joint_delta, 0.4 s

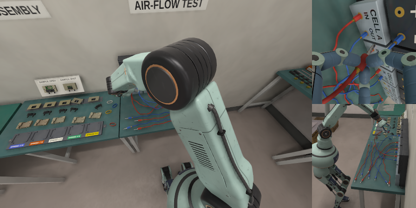R joints -37 30 95 114 -37 -41, 564 280 176, 63 -14 -77, 43 -75 49, 11, tips 0 -14 132, 10 6 132, -12 8 132. Torso joints 254. Base. Head -10 54. Camera 46 198 693, 58 -10 -81, -17 -98 0

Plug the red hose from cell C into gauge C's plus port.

R518578382488507511489t500507495i497498499m508491492 B500500500 E499499
